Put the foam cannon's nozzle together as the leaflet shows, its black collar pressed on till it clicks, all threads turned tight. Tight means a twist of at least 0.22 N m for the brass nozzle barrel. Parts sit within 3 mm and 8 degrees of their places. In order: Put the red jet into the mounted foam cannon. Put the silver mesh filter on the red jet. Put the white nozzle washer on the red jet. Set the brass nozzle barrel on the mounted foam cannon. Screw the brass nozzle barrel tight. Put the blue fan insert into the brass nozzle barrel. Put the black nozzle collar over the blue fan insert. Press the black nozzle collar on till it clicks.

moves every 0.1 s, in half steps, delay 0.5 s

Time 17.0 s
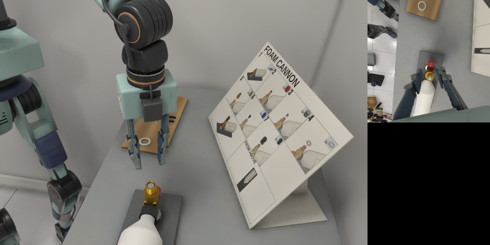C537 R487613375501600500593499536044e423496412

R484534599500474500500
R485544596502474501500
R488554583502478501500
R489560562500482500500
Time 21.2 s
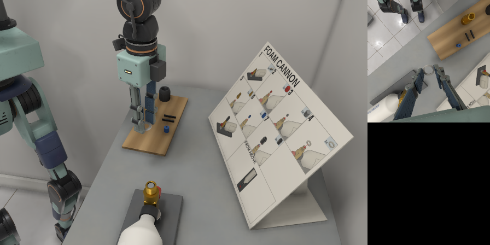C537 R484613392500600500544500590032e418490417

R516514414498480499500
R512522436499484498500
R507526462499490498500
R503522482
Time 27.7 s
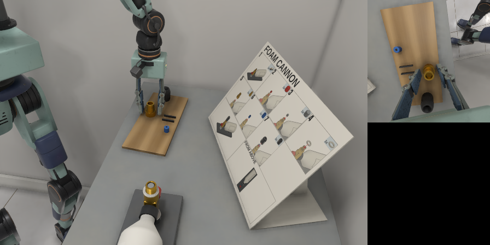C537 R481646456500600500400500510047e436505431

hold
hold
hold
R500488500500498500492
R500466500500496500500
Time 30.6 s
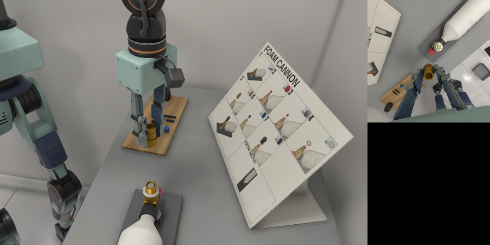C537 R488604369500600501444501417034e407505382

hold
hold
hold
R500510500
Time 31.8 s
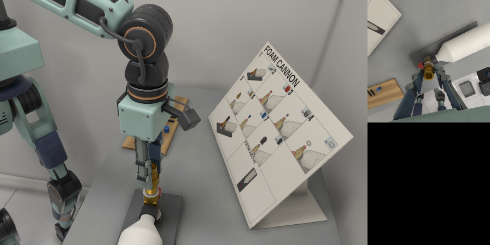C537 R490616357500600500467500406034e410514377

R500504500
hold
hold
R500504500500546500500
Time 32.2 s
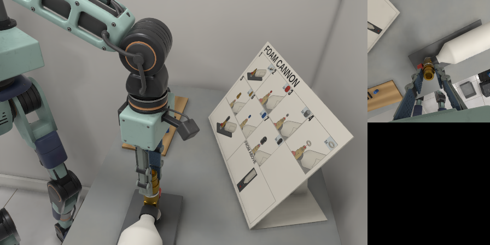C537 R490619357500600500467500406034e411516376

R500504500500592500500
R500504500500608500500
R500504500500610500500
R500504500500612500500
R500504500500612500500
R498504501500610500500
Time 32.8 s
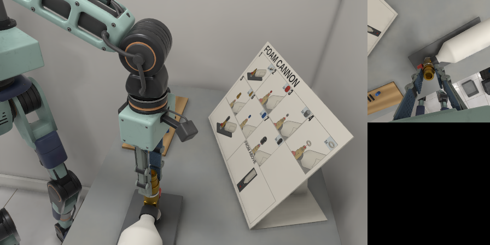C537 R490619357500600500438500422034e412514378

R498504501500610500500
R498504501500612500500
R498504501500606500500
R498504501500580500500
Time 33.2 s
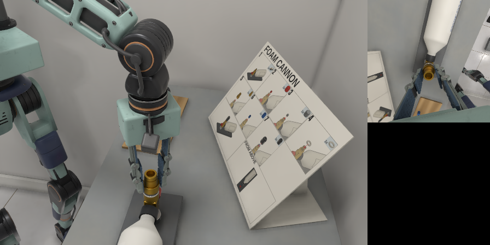C537 R490619357500600500402500482034e415511383

R498504501500552500500
R498504501501540502500
R498504501501538502500
R498504501500538500500
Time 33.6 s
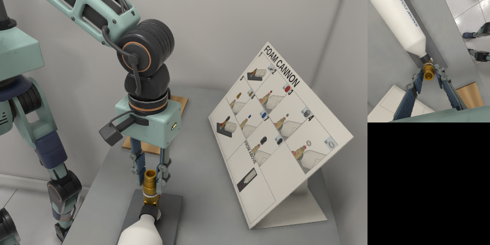C537 R490619357500600500420500560034e418509388

R498504501501542502500
R498504501501566502500
R498504501501594502500e511498515
R498504501501608502500
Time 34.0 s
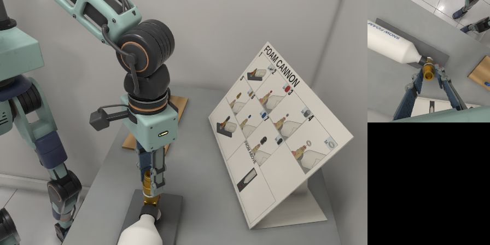C537 R490619357500600500453500588034e419508390

R499504502501610502500
R499504502501610502500
R499502502501610502500
R499502502500610500500
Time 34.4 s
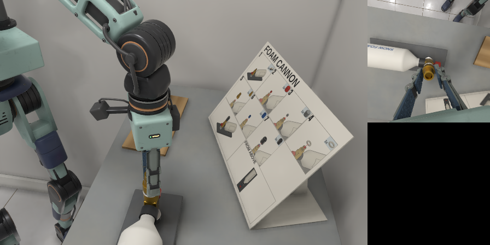C537 R490619357500600500490500600034e421507393

R499502502500610500500
R499502502501610502500
R499502502502608501500
R499502502500608500500
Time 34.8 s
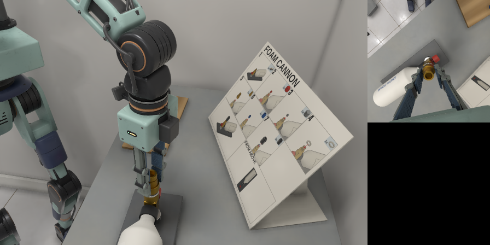C537 R490619356500600500574500567034e425507399

R499502504500608500500
R499502504501608502500
R501502504501608502500
R501502504501610502500
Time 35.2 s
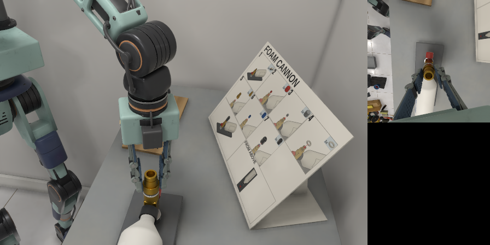C537 R490619356500600500600500501034e428507404

R501502502502610501500
R501502502502610501500
R501502502501608502500
R501502502501608502500
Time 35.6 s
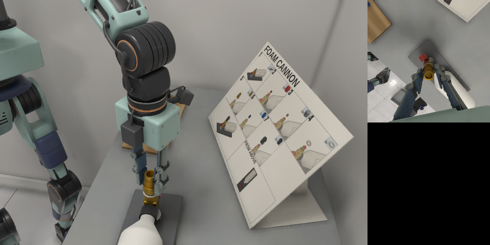C537 R489619356500600500561500421034e432508410

R501502502500602500500
R501502502500564500500
hold
hold
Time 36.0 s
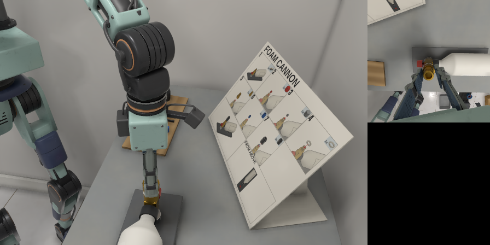C537 R489619356500600500483500401034e436510415

hold
R500500500500500500500
hold
hold
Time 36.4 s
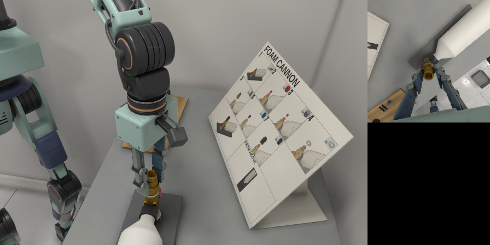C537 R489619357500600499439500421034e438512418

hold
R500500500500500500500
hold
hold
hold
R500500500500500500514
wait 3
R500500500500488500500
R500502500500448500500
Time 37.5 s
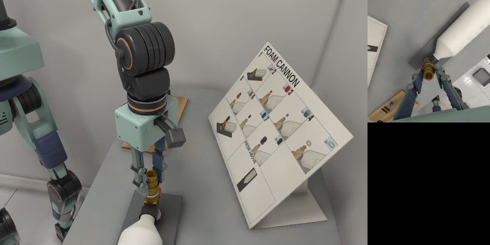C537 R489619357501600499438500421034e437512418

R500502500500408500500
R500502500500392500500
R500500500500390500500
R501498502500390500500
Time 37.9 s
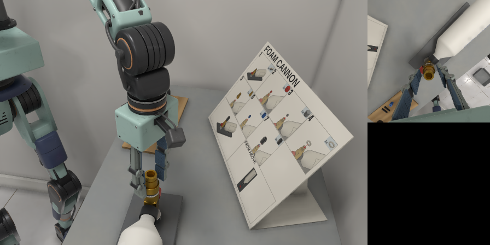C537 R489619357500600499441500419048e437512418

R500500500500388500500
R500500500502390499500
R500500500502390499500
R500500500500390500500
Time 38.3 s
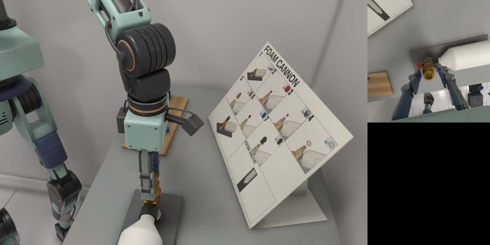C537 R490620357500600500512500401048e434509413

R500500500499390498500
R500500500499390498500
R498500499500388500500
R500500500500390500500
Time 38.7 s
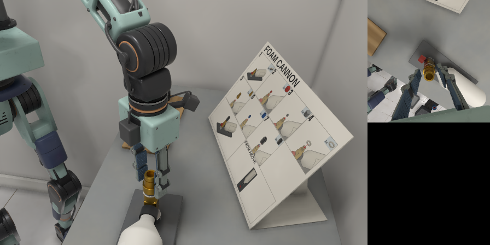C537 R490620357500600500582500443048e431508407

R500500500500390500500
R500500500500390500500
R500500500500390500500
R500500500500388500500
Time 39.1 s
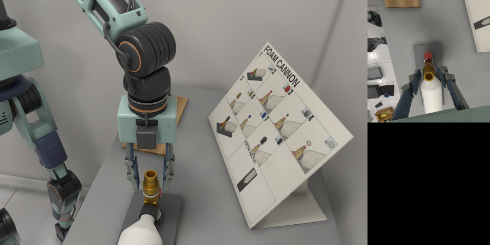C537 R489620357500600500597500523048e427507402

R498500501500388500500
R498500501500390500500
R500500500500390500500
R500500500500392500500
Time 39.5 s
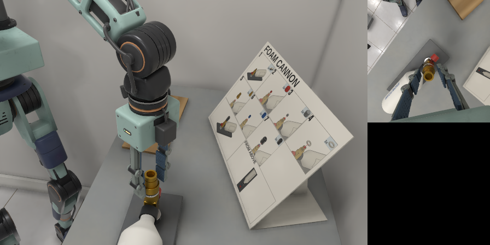C537 R490620357500600500549500587048e424507397

R499500498500390500500
R500500500500390500500
R502500499500392500500
R500500500500390500500
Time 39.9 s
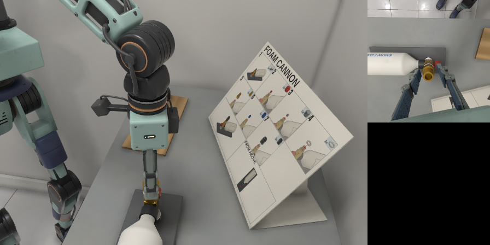C537 R489620357500600500467500594048e420508391

R500500500500388500500
R500500500500390500500
R500500500500390500500
R500502500500390500500
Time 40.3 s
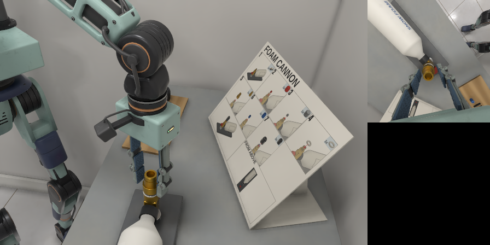C537 R490620357500600499404500529048e416509386

R500502500500400500500
R500500500500440500500
R500500500500480500500
hold
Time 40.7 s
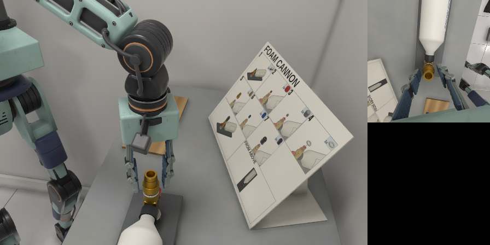C537 R490620357500600500409500458048e413512381

hold
R500500500500502500480
hold
hold
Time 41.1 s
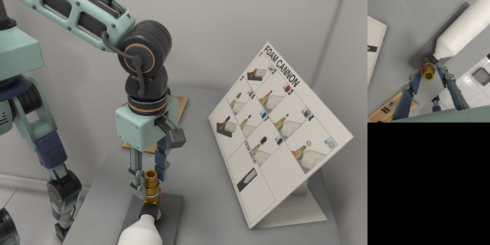C537 R490620357500600500439500421048e412514378

hold
hold
hold
R500500500500510500492
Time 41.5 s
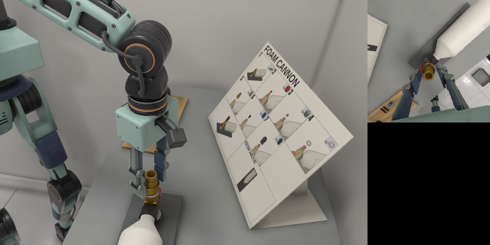C537 R490620357500600500439500421035e412514378

R500500500500548500500
R500500500500586500500
R500500500500600500500
R499500498500604500500
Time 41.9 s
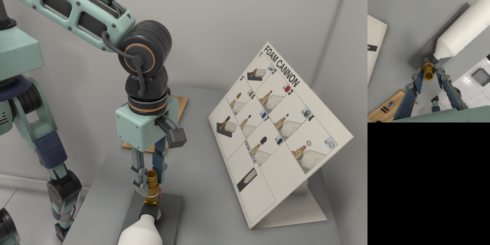C537 R490620357500600500438500421034e412514378

R499500498500604500500
R498500499500596500500
R498500499500572500500
R498500499500546500500
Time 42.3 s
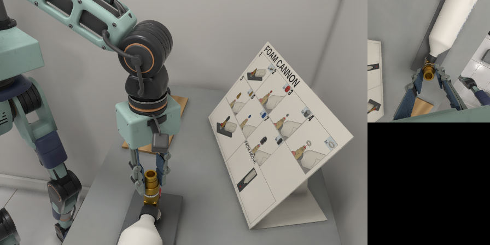C537 R490620357500600500404500472034e414512381

R498500499500536500500
R498500499500534500500
R498500499498536501500
R498500499498542501500
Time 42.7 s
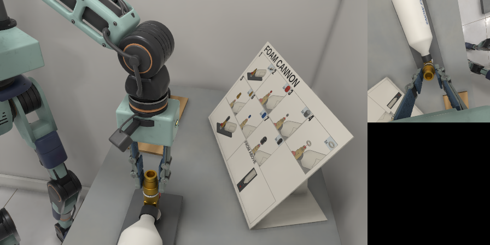C537 R490620357500600500405500530034e416510385

R498500499500564500500
R498500499500590500500
R498500499501602502500
R498500499499604502500
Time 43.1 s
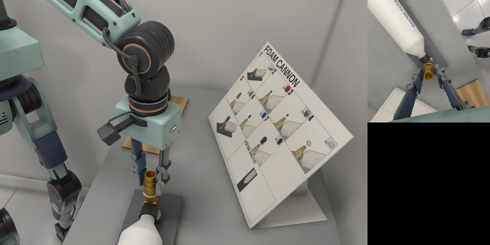C537 R490620357500600500416500555034e418509387

R496500501499604502500
R496500501501602502500
R496500501501604502500
R496500501501604502500
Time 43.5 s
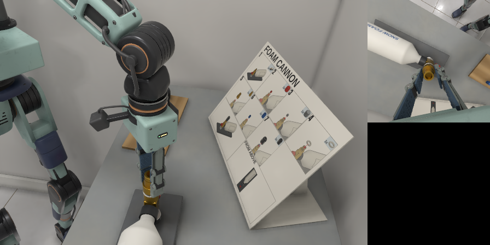C537 R490620357500600500473500596034e420508391

R496500501501604502500
R496500501501604502500
R496500501501604502500
R496500501501604502500
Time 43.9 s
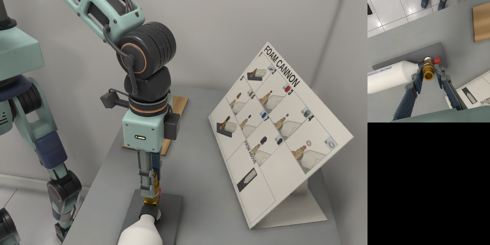C537 R490620356500600500540500592034e424507397

R497500503501604502500
R499500502501604502500
R499500502501604502500
R499500502501604502500
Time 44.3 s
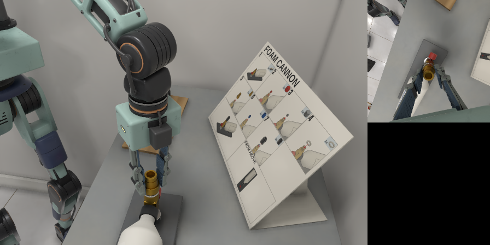C537 R490620356500600500596500528034e427507402

R499500502501604502500
R499500502501598502500
R499500502501572502500
R501500502501548502500
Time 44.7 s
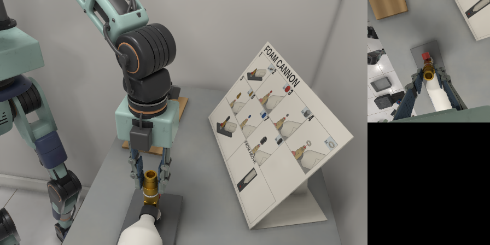C537 R490620356500600500592500460034e430508407

R500500500501536502500
R500500500501534502500
R500500500502534499500
R500500500502540499500
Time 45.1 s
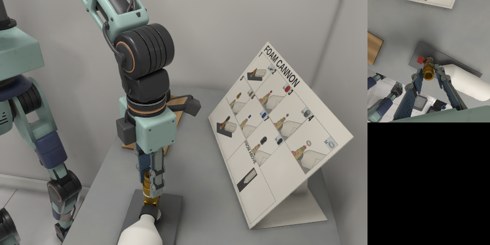C537 R489620356501600500543500410034e433509411

R500502500501566502500
R500502500501592502500
R500502500502602501500
R500502500502594499500
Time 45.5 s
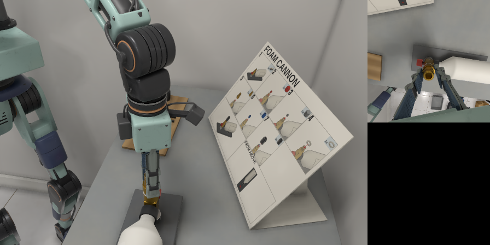C537 R489620356501600500521500402034e434509413

R500502500500554500500
R500500500500518500500
hold
hold
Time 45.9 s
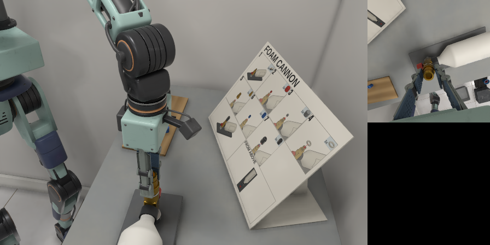C537 R489620357500600500452500412034e437512417

R499500498500500500514
hold
hold
hold
